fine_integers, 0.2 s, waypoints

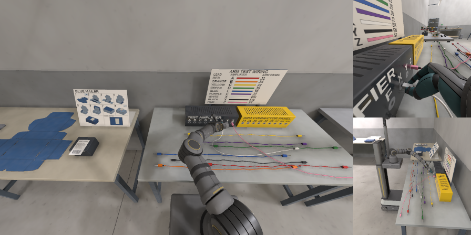R 674 -172 57, 73 -6 -68, -8 -100 0, 0, tips 11 32 104, 13 50 105, 6 37 53. Base. Camera 20 161 761, 72 2 -70, 3 -100 0
67402,-17229,5690,28521,-1088,12334,0,1099,3189,10366,1318,4997,10481,580,3733,5300,0,0,0

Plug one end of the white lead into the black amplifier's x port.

68239,-16965,5624,28446,-1178,12461,25,1557,5477,9312,1812,2577,9288,574,3736,5293,5,8,2
